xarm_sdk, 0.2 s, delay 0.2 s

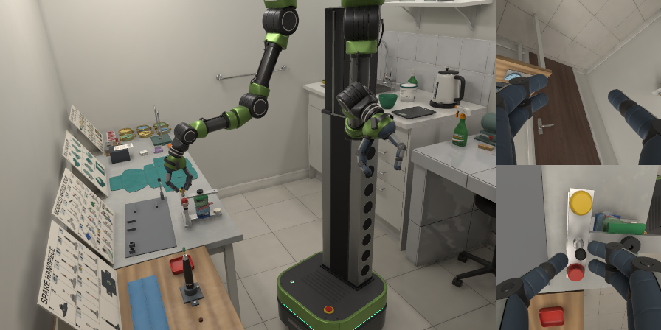R 649 -230 966, -8 2 -100, -98 19 8, 21, tips 0 -20 145, 12 19 147, -12 18 147. L 388 562 1228, 41 46 -79, -38 87 31, 67, tips 0 42 145, 12 -42 147, -12 -41 147. Base. Camera 1247 1199 1705, -50 -77 -40, -81 58 -8
right.set_servo_cartesian([649.5, -229.9, 966.0, 175.2, 0.1, -101.2])
right.set_gripper_position(144)
right.move_thumb(0.0, -20.0, 145.2)
right.move_index(11.5, 18.7, 147.0)
right.move_middle(-11.5, 18.1, 146.6)
left.set_servo_cartesian([388.4, 562.1, 1227.8, 158.6, 32.1, -168.5])
left.set_gripper_position(450)
left.move_thumb(0.0, 42.3, 145.3)
left.move_index(11.5, -41.8, 146.8)
left.move_middle(-11.5, -41.4, 146.7)
base.move(0.0, 0.0, 0.0)

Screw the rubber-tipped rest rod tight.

right.set_servo_cartesian([649.0, -229.5, 966.0, 175.2, 0.3, -101.3])
right.set_gripper_position(79)
right.move_thumb(0.0, -16.0, 145.2)
right.move_index(11.5, 12.7, 146.0)
right.move_middle(-11.5, 13.1, 146.6)
left.set_servo_cartesian([388.0, 562.1, 1227.9, 158.6, 32.2, -168.5])
left.set_gripper_position(453)
left.move_thumb(0.0, 42.2, 145.3)
left.move_index(11.5, -42.0, 146.7)
left.move_middle(-11.5, -41.7, 146.8)
base.move(-0.1, 0.0, 0.0)
